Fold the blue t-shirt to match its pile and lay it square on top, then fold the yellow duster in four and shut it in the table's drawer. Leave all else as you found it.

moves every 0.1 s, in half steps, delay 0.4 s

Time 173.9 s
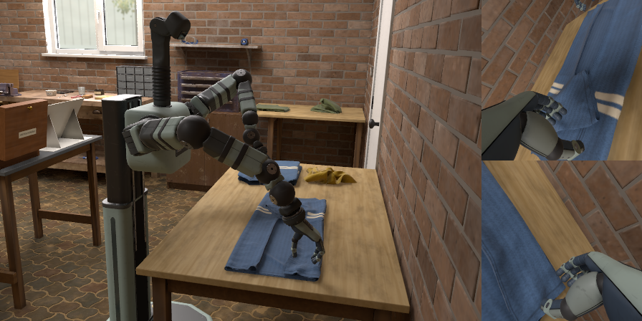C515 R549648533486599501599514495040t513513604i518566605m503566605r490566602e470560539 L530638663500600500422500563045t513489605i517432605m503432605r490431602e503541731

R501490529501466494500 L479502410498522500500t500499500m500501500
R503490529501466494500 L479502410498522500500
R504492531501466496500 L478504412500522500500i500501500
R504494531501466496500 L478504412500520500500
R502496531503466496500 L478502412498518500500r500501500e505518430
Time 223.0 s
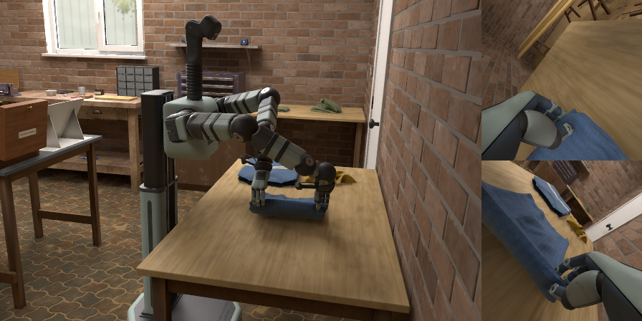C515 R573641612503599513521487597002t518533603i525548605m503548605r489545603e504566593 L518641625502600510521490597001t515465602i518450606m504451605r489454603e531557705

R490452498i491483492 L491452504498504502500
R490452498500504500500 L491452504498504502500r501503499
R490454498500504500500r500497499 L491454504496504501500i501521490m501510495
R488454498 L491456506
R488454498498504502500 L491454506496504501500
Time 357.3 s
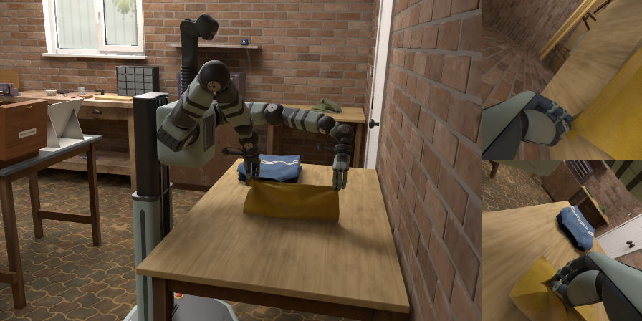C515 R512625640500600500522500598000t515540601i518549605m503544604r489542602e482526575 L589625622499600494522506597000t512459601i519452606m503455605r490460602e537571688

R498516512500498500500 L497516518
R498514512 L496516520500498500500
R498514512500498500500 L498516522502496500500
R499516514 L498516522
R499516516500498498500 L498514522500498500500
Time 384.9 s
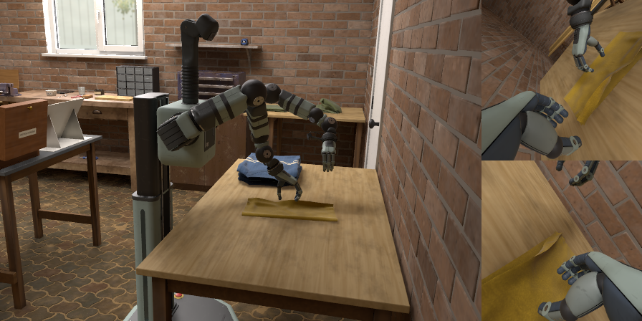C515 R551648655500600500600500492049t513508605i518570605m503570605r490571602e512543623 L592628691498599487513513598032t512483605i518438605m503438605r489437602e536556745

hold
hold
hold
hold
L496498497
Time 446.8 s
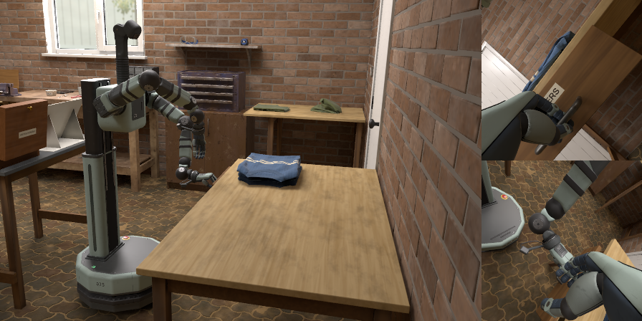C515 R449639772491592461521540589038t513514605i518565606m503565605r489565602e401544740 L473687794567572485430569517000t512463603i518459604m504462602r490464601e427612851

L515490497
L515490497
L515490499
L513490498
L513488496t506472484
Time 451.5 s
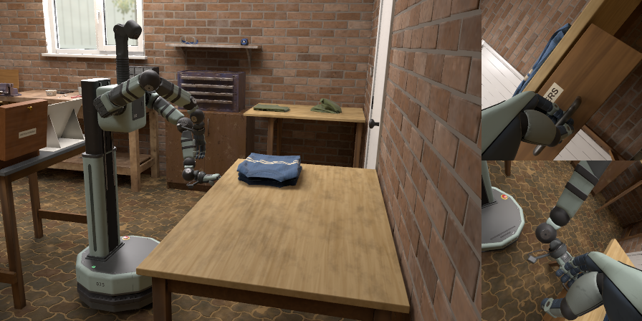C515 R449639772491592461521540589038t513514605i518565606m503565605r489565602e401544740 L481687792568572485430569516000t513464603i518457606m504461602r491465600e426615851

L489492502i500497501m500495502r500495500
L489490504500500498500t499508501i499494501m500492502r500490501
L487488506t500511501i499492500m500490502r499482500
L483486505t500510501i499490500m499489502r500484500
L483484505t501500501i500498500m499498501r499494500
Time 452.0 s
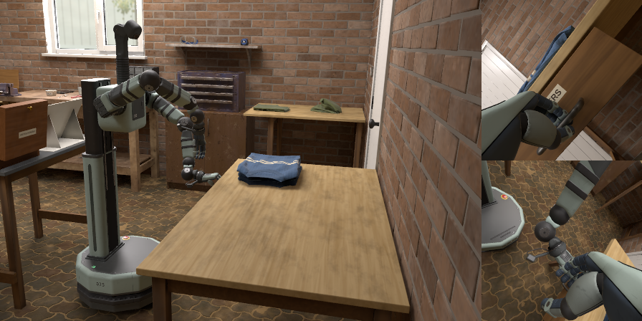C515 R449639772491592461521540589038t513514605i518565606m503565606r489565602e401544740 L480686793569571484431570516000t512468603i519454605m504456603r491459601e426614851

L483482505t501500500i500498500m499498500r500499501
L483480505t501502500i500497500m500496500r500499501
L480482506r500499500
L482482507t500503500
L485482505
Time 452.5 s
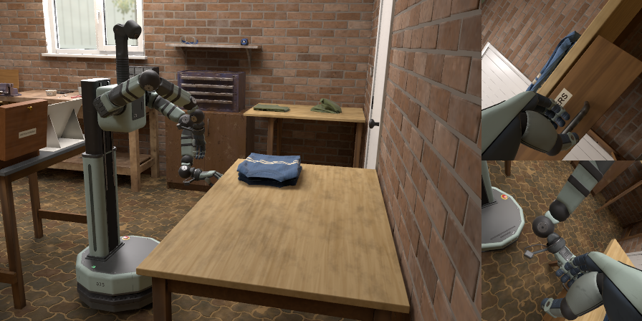C515 R449639772491592461521540589038t513514605i518565606m503565606r489565602e401544740 L476683793569571484431571516019t512477605i518445605m504446605r490442602e428611851

L487486504
L491492502
hold
hold
R496496499502502500500m500501500 L495492505500500502500t500501500i500499500m500499500r500498500
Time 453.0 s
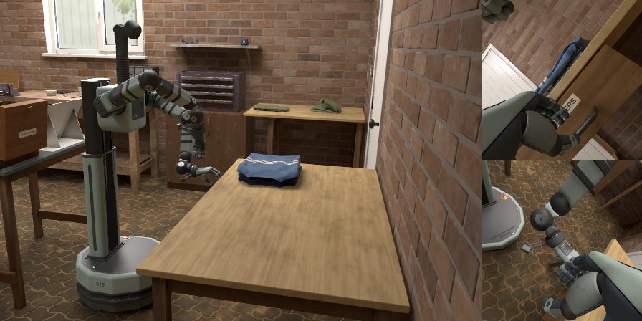C515 R449639772491592461521540589038t513514605i518565606m503565605r489565602e401544740 L472678794569571484431571516026t513480604i518441605m504441605r490441602e431605851

R495494495504506499500 L492488511500502502500
R493490493505508497500t500498500i500502500m500502500r501502500 L489484514502502502500t500503500i500498500m500498500r500497500
R491490492505510497500t500499500i500501500m500501500r501501500 L487482514501502504500t500502500i500499500m500499500r500499500
R489490492506512499500t500497500i500503500m500503500r500503500 L487480516501502506500t500504500i500496500m500496500r500497500
R490490490508512500500t500499500i500501500m500501500r500501500 L486478520501502506500t500501500i500499500m500499500r500499500
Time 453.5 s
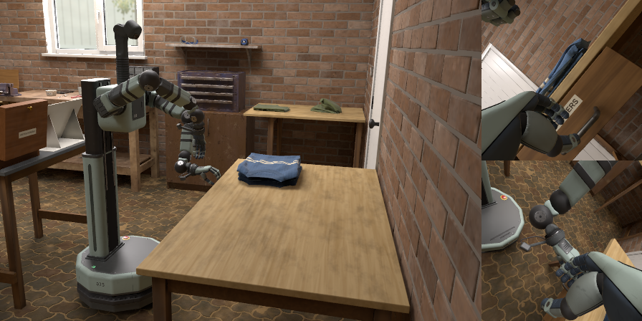C515 R449638772490592462522539589038t513514605i518565606m503565606r489565602e401544740 L471677795568571484431570516027t513480604i518441605m504441605r490440602e431604852

R490488488509514498500t500496500i500504500m500503500r500504500 L486476522501504506500t500504500i500496500m500496500r500496500
R489488486509514496500t500499500i500501500m500501500r500501500 L485474524503504507500t500501500i500499500m500499500r500499500
R487488485509516496500t500496500i500504500m500504500r500504500 L483472525503504507500t500504500i500496500m500496500r500496500
R487488485507516495500t500499500i500501500m500501500r500501500 L483472527502504509500t500501500i500499500m500499500r500499500
R487488485507518495500t500496500i500504500m500504500r500504500 L484472530502504509500t500504500i500496500m500496500r500496500
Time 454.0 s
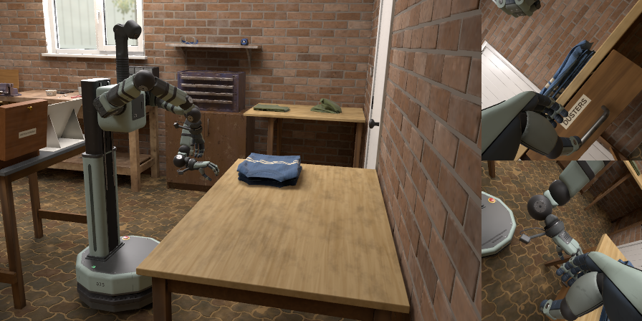C515 R447636769488594469532533589043t512512605i518567606m503568606r490568602e397544734 L468672799565574483428567518033t513483604i518438605m504438605r490437602e435597855

R487488485509518496500t500498500i500501500m500501500r500501500 L484470531502506509500t500501500i500499500m500499500r500499500
R485488485509518496500t500495500i500504500m500504500r500504500 L483470533502506509500t500504500i500496500m500496500r500496500
R485490483509518496500t500498500i500502500m500502500r500502500 L485468534502506511500t500501500i500499500m500499500r500499500
R485490483507518495500t500495500i500505500m500505500r500505500 L485468534502506511500t500504500i500496500m500496500r500496500
R485490483507520493500t500498500i500502500m500502500r500502500 L487468536504506509500t500502500i500499500m500499500r500499500
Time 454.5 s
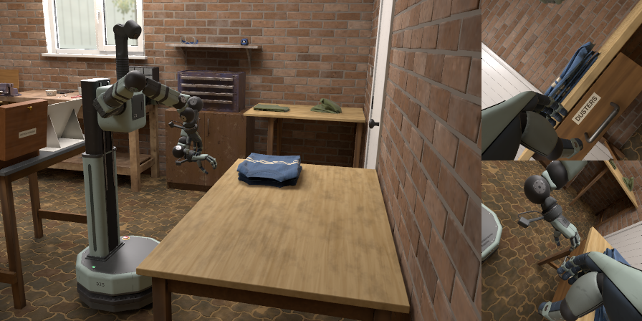C515 R444633765488597478547525585051t512508605i518571606m503572606r490572602e389544724 L464664806558580483424561523041t512487604i518433606m503433605r490433602e439587861

R485492485507520493500t500495500i500505500m500505500r500505500 L489468539504506509500t500505500i500496500m500496500r500496500
R483492484507518493500t500497500i500503500m500502500r500502500 L489468539504506511500t500502500i500499500m500499500r500499500
R485492485507518493500t500494500i500505500m500505500r500505500 L489470539504506511500t500504500i500496500m500496500r500496500
R485492485507518495500t500497500i500502500m500503500r500503500 L489470539504508511500t500502500i500498500m500499500r500498500
R487492485505518495500t500495500i500505500m500506500r500505500 L489472539504508509500t501505500i500495500m500495500r500495500e491478578
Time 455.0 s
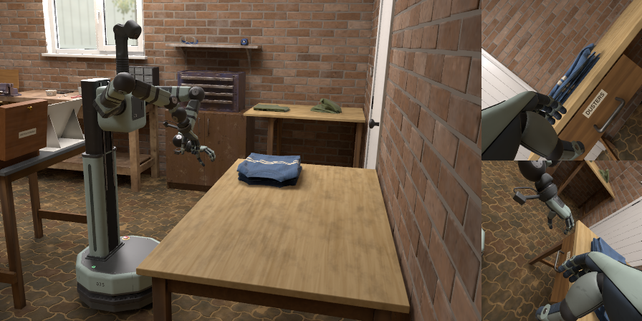C515 R440631761490599488562515577060t512503605i518576606m503576606r490576602e379546716 L460656815549585482420553529048t512491604i518430606m503430605r490430602e440574869

R487494485503516493500t500497500i500503500m501503500 L491472537504506509500t501502500i500498500m500498500r500498500e480490592
R486496487503516494500t501495499i499505499m501505499r500506500 L491474535502506509500t500504500i500496500m500495500r500496500e477498599
R486496487505516495500t501498499i499502499r500503500 L492476533502506509500t500502500i500498500m500498500r500498500e472498590
R488496489503514494500t500496499i500504499m500505500r500504500 L492480531504506509500t500505500i500495500m500495500r500495500e472490570
R488496489503512496500t500499500i500501500m500501500r500501500 L494480529505506507500t500502500i500498500m500498500r500498500
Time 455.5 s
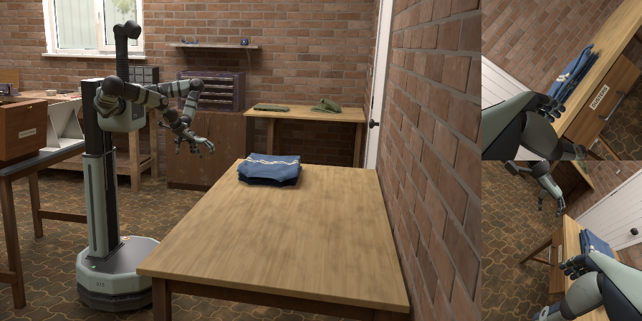C515 R437629756495600495575507565075t512495605i518583606m503583606r489583602e369549709 L457648825540590482418543537058t513496605i518425606m503425606r489425602e439564886

R489496492503510496500t500497499i500503499m500503500r500503500 L495484524503506505500t500505500i500496500m500496500r500496500
R493498493503508496500 L496488520501504504500t500507500i500494500m500493500r500493500
R494498497 L498492512t500509499i500493499m500490500r500492500
Li500494499
Lr500496500
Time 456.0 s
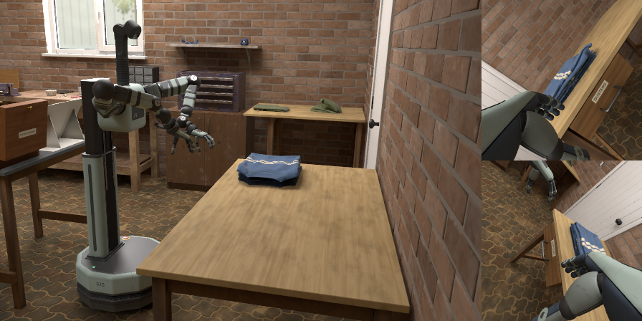C515 R434628753499600499584501555080t513491604i518588605m504588605r489588602e361552705 L455642833532593483417536543067t513501605i518420606m503420606r489420602e431561907

hold
hold
hold
R498498500 L498500502
hold
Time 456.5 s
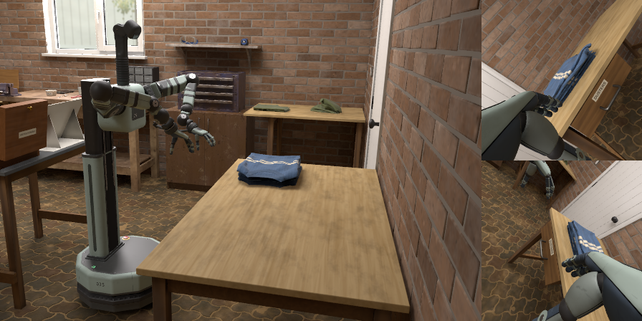C515 R433628753500600500585500553080t513490603i518590604m504590605r489590602e359553703 L455641835530594483417535544080t512510603i518412605m503410606r489411602e429559911

R500500500 L498500502
R500500500
hold
hold
hold
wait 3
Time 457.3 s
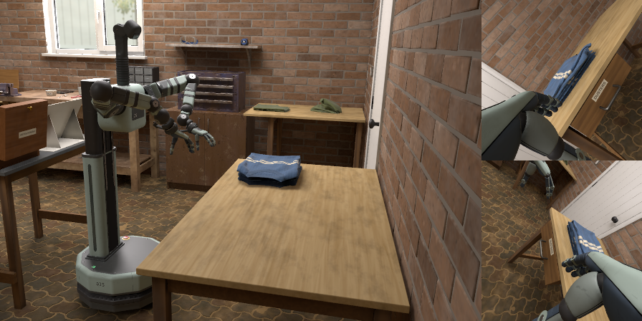C515 R433629752500600500585500553080t513489603i518590604m504590605r489590602e359553703 L455641835530594483417535544080t512510603i518411604m503410606r489410602e429559911

hold
hold
hold
hold
hold
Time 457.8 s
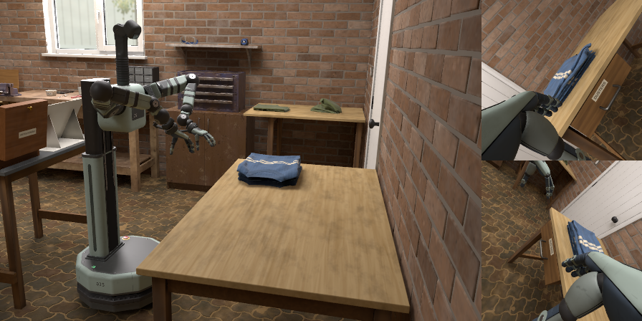C515 R433629752500600500585500553080t513489603i518590604m504590605r489590602e359553703 L455641835530594483417535544080t512510603i518411604m503410606r489410602e429559911

hold
hold
hold
hold
hold
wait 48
done
